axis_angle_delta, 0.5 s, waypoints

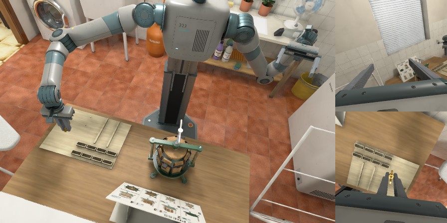R 506 -582 200, 0 -1 -100, 3 -100 1, 17. L 321 431 606, 87 -48 -7, -49 -86 -16, 128. Base. Camera 1039 -125 1148, -60 4 -80, -7 99 11

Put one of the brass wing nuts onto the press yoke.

right position: 1.6 18.8 10.4; rotation: 0.10 0.01 1.00 7.5; gripper: 0.0
left position: 0.0 0.0 0.0
base: 0.0 0.0 0.0
